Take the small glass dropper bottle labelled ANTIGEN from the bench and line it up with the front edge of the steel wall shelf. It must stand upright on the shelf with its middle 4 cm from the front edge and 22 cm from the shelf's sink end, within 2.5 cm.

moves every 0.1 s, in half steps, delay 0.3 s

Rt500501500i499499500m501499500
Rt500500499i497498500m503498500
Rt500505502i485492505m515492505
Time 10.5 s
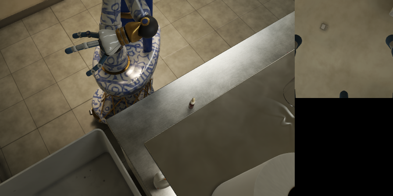C564 R440682380406524475524494403142t500418647i571541647m429541647e467669470

Rt500506502i485492505m515492505
Rt500507502i485492504m515492504
Ri485491503m515491503
Rt500503501i485491502m515491502
Rt500504500i485491501m515491501
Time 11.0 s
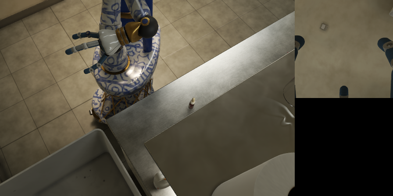C564 R440682380406524475524494403125t500423648i558534651m442534651e467669470

Rt500505500i485491500m515491500
Ri485491499m515491499
Rt500506500i486492498m514492498
Rt500508500i486492497m514492497
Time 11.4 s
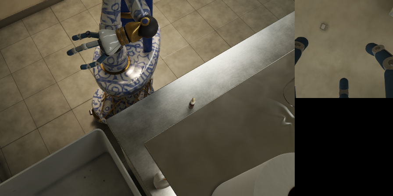C564 R440682380406524475524494403099t500427649i544525653m456525653e467669470

Rt500509499i486492496m514492496
Rt500509499i486492495m514492495
R504502500499500497500t500509499i488493496m512493496
R510506498500500496500t500509498i489494496m511494496
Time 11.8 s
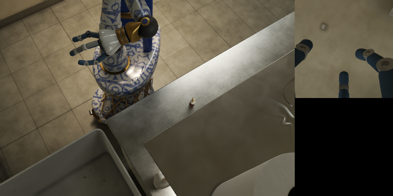C564 R440682380406524475524494403064t500436649i525514651m475514651e467669470

R525512495499502488500i490494497m510494497
R540518491497502479500t500503499i490494496m510494496
R547522490497502470500
R552524490497502465500
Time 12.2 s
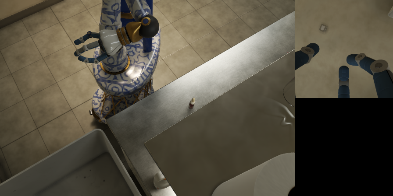C564 R442683380407526475524493403035t500448647i511506646m489506646e467669470

R550522489498504463500
R547522490496504462500
R542520492496504462500
R542518492496504462500
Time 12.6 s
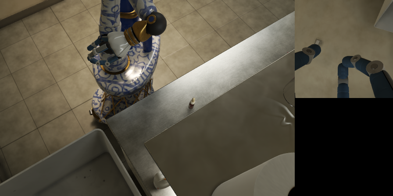C564 R452689378414545476520486403026t500449647i506502644m494502644e466667464

R540516491496502462500
R538516492496502462500
R537516494497502461500
R537516494497504461500
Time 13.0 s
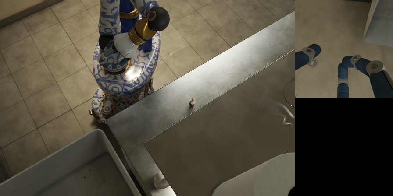C564 R462693376428566477512480403026t500449647i506502644m494502644e465665459

R534516495496504462500
R534514495496504462500
R532516494496502462500
R532516494496502462500
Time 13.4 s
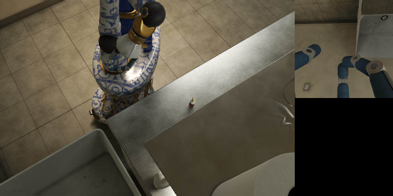C564 R470697375448582477504475403026t500449647i506502644m494502644e464665458

R532514494495502462500
R532514494496504462500
R532516494496504462500
R532516494496502462500
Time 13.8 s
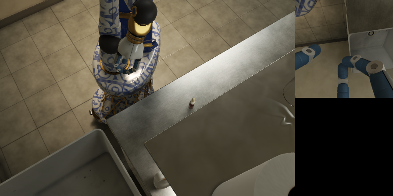C564 R478701374470592476495473404026t500449647i506502644m494502644e463665459

R534516495496502462500
R532516494496502462500
R532518494497504461500
R531518496496504460500
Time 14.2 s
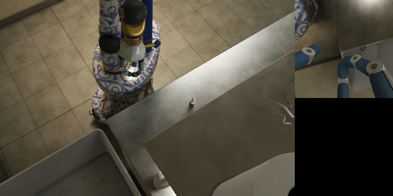C564 R485704373492596474486473405026t500449647i506502644m494502644e462666462

R534518495495504462500
R534518495496502462500
R534520495496502462500
R535522493496502462500
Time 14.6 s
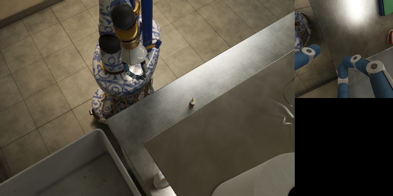C564 R493708371521593471475477406026t500449647i506502644m494502644e461667466

R535522493496502462500
R537522494496504462500
R538524495496504462500
R539526493496504462500
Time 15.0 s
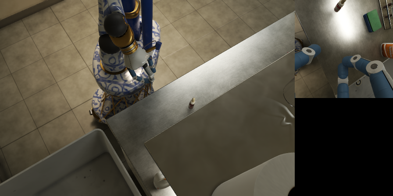C564 R501712370544584469468482407026t500449647i506502644m494502644e459668469

R543530490496502462500
R545532491496502462500
R549536491496502462500
R555540489495504462500
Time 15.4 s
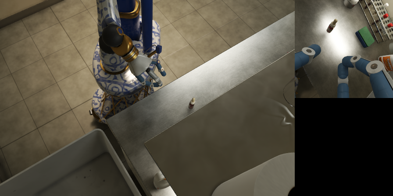C564 R510716368564568465461490408026t500449647i506502644m494502644e456668470

R555544488496504471500
R553546488497502483500
R547540490498500490500
R538534492
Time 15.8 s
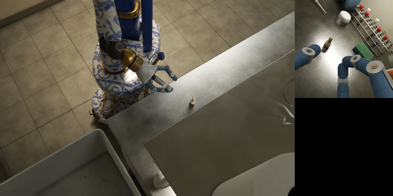C564 R521724366579549462457498410026t500449647i506502644m494502644e451666465

R527524496
R515516496
R509508500
hold
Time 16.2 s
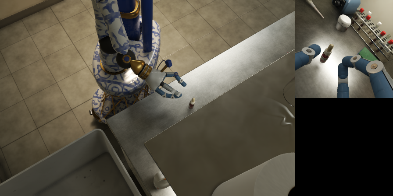C564 R530731363581544461456500410026t500449647i506502644m494502644e452664454

hold
hold
R501506498
R504516497
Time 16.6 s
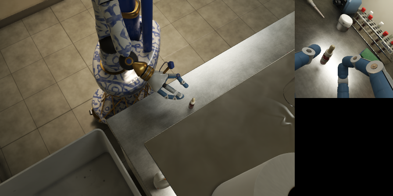C564 R532733363581544461457500410026t500449647i506502644m494502644e453663452

R509530496
R514540494
R520548492
R522552491
R522548491499500502500
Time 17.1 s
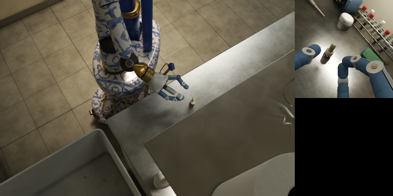C564 R532736363581544461457500410026t500449647i506502644m494502644e454663449

R522540491
R521532493
R521524495
R520518496
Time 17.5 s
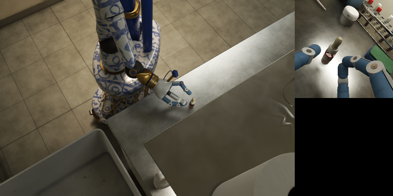C564 R537746361581544461457500410026t500449647i506502644m494502644e458663437

R516512499
R512506499
R506502501
hold
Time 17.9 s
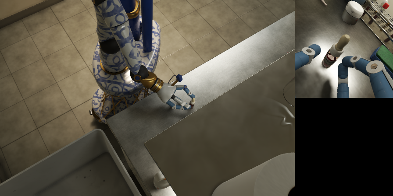C564 R541752360581544461457499410026t500449647i506502644m494502644e461664430

hold
hold
Rt500508500
Rt500507501
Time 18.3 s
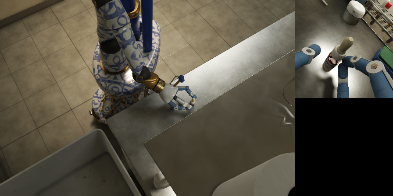C564 R543753360581544461457500410026t500449647i506502644m494502644e462664428

Rt500507501
Rt500506501
Rt500507500
Rt500508500
Rt500508500
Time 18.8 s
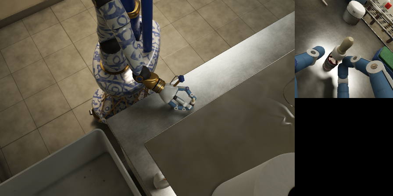C564 R543753360581544461457500410021t500457647i506502644m494502644e462664428

Rt500507500
Rt500508499
Rt500508499
Rt500508498
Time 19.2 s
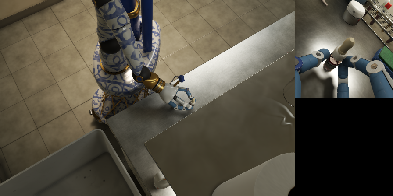C564 R543753360581544461457500410015t500466648i506502644m494502644e462664428

Rt500509498
Rt500510498
Rt500510497
Rt500511497i494496497
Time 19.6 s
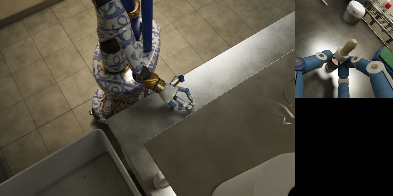C564 R543753360581544461457500410013t500470647i506503645m494503645e462664428

Rt500511496i494495496
R500494500i495494496e500494500
R500482500t500511496i496495497e500482500
R500468500e501468498
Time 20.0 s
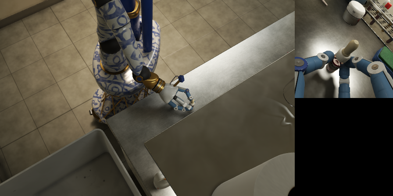C564 R543753360581544461457500410012t500473647i506505645m494505645e462664428

R500458500e500458500
R500448500m503496498e497454505
R500442500e495454511
R500448500e496456507
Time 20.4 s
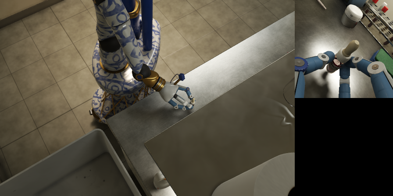C564 R543748360581544461457500410012t500474647i506506645m494505645e461661428

R500458500e501458498
R500460500e502458496
R500458500e501458498
R500456500e500456500
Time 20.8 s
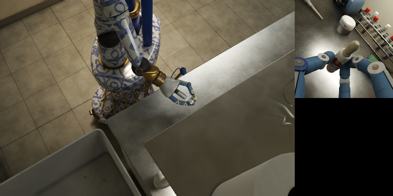C564 R543737360581544461457499410012t500474647i506506645m494506645e461651430

R500456500e500456500
R500456500e500456500
R500458500e501456498
R500458500e501456498
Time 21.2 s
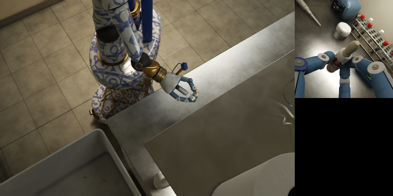C564 R543729360581544461457500410012t500474647i506506645m494506645e461642430

R498454499e500456500
R498456499e500456500
R500458500e501456498
R502464501e502458492
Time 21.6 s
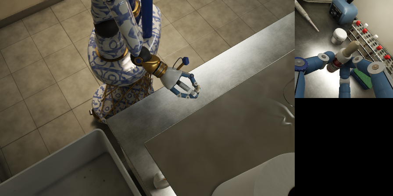C564 R543720360581544461457500410012t500474647i506506645m494506645e461633429

R499474502e504464488
R498486499
R500496500
hold
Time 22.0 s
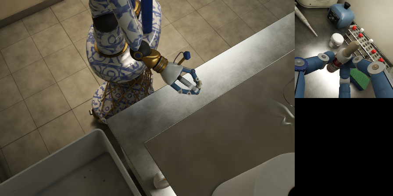C564 R543712360581544461457499410012t500474647i506506645m494506645e461624429

hold
hold
R499490497
R498478495
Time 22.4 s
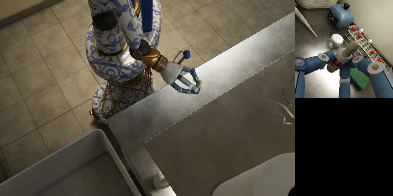C564 R543711360581544461457500410012t500474647i506506645m494506645e462622428

R496460491500502500500
R493444487500504500500
R491424482500506500500
R492406476500508500500
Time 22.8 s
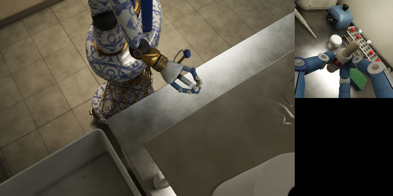C564 R543708359581544461457500410012t500474647i506506645m494506645e461622429

R489394472500510500500
R487388471501512498500
R487388471501514498500
R489390472500516500500
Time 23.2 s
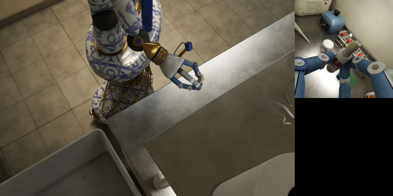C564 R541694356579544458454499411012t500474647i506506645m494506645e457621440

R489390472500516500500
R488390474500514500500
R488390474501514498500
R489388472501516498500
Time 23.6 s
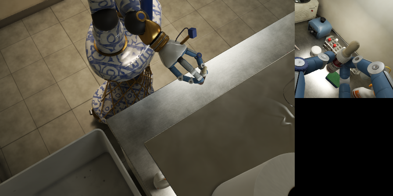C564 R539669349574544450444500417012t500474647i506506645m494506645e455621449

R490390470500514500500
R492390467498514499500
R496396460498514499500
R503400450501512498500
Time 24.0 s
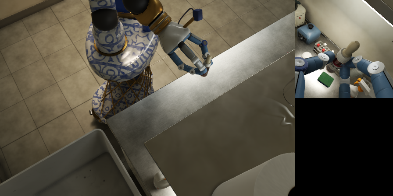C564 R536645343569544443436500423012t500474647i506506645m494506645e456621452

R513410435501510498500
R519422422498508499500
R525442419496506498500
R531460420
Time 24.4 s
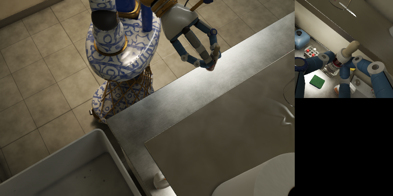C564 R536624334564545437430500429012t500474647i506506645m494506645e459621444

R533478425
R530490435498500499500
R525496450
R521500462
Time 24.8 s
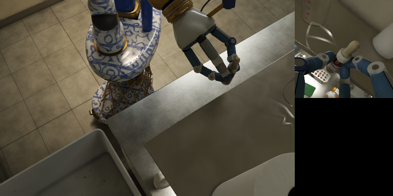C564 R540614319561545435427500432012t500474647i506506645m494506645e461623420

R515502474
R510500485
R503498495
hold
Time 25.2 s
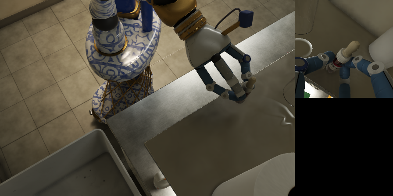C564 R545613307561544435427500432012t500474647i506506645m494506645e467630404

hold
R500500500
hold
R502504501
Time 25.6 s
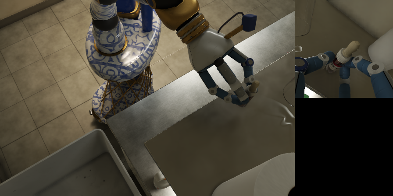C564 R546613306562544435427500432012t500474647i506506645m494506645e469632402

R501508503
R503512504
R501516503
R501516503
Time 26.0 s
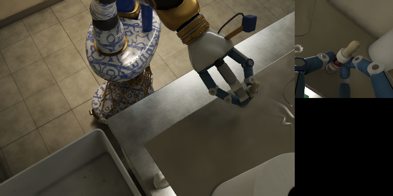C564 R547614306562544435427500432012t500474647i506506645m494506645e469631402

R501516503
R499512502
R500508500
R500506500
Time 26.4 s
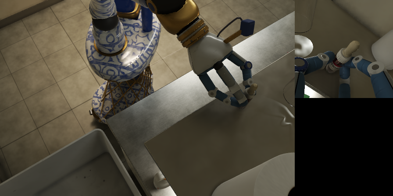C564 R547617306562544434427500432012t500474647i506506645m494506645e467630405

hold
hold
hold
Rt500493500i503502500m497502500
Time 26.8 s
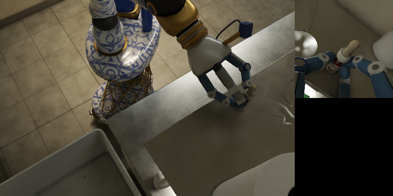C564 R547618306562544434427500432013t500474647i507506646m494506645e466629406

Rt500490502
Rt500490502i503502500
Rt500490501i503501500m497501500
Rt500490501i501499501m498499501
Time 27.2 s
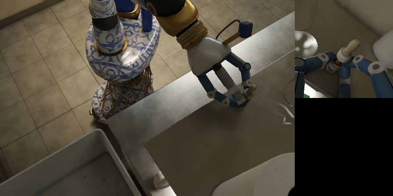C564 R547618306562544434427500432016t500472647i508507645m493506645e466629406

Rt500489501
R500500500t500489501
Rt500489500
Rt500491499
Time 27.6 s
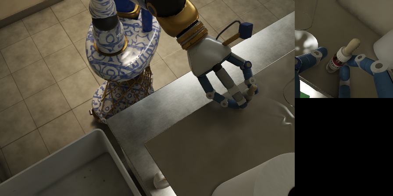C564 R547619306562544434427500432028t500459649i511507646m490507646e466629406

Rt500492499i500499500
Rt500492498
Rt500492498
Rt500492498
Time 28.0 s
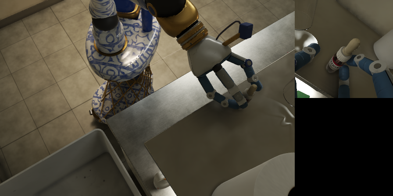C564 R547619306562544435427500432036t500446649i510507646m490507646e466629406

hold
R496498498
R490496497
R481496502
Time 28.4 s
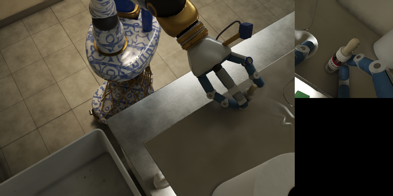C564 R547619306562544434427500432042t500437647i511506646m490507646e466629406

R473492509
R463490520
R459490529
R453488541
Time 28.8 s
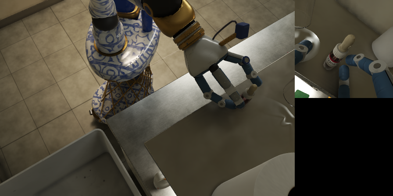C564 R545618306562544435427500432043t500435647i511506646m490507646e465629406

R450486551
R448488555
R451488554
R460492545
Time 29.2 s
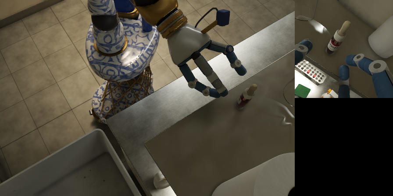C564 R537616312562543434427500432043t500435647i511506646m490507646e460625415

R467492535
R478494522
R487496513
R493500505
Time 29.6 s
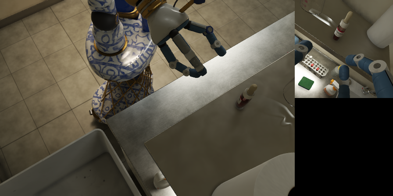C564 R527614322562543434427500432043t500435646i511506646m490506646e458621431

R498500504
hold
hold
hold
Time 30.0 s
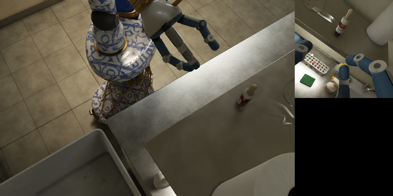C564 R524613326562544434427500432043t500435646i511506646m490506646e459621436

hold
hold
hold
hold
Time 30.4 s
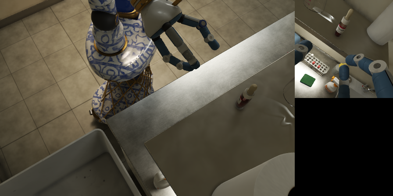C564 R524613326562544434427500432043t500435646i511506646m490506646e459621436

hold
hold
hold
hold
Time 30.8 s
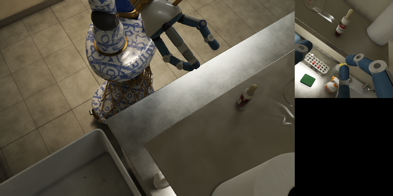C564 R524613326562544434427500432043t500435646i511506646m490506646e459621436

done
